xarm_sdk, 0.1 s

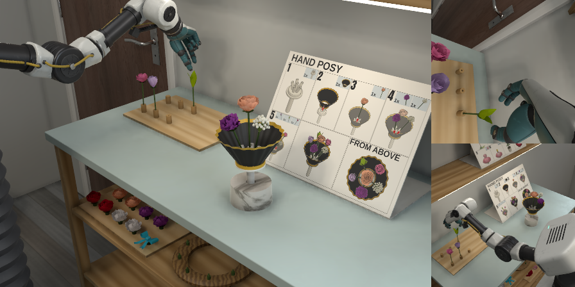R 736 -197 176, 26 -28 -93, 74 67 0, 47, tips 15 16 124, 24 77 125, 6 78 126, -10 40 66, -21 39 60. Base. Camera -349 -1436 702, 62 65 -44, 71 -70 -5
arm.set_servo_cartesian([735.9, -197.2, 176.0, 179.9, 22.1, 132.3])
arm.set_gripper_position(415)
arm.move_thumb(15.0, 15.7, 124.4)
arm.move_index(23.9, 77.4, 125.3)
arm.move_middle(6.4, 77.6, 125.6)
arm.move_ring(-9.7, 40.4, 66.1)
arm.move_little(-21.4, 39.2, 59.9)
base.move(0.0, 0.0, 0.0)

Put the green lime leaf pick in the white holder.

arm.set_servo_cartesian([735.7, -197.9, 172.0, 179.8, 22.1, 132.2])
arm.set_gripper_position(413)
arm.move_thumb(15.0, 16.6, 124.8)
arm.move_index(24.1, 77.6, 125.5)
arm.move_middle(6.6, 77.4, 125.7)
arm.move_ring(-9.8, 40.6, 66.0)
arm.move_little(-21.3, 39.3, 60.0)
base.move(0.0, -0.1, 0.0)
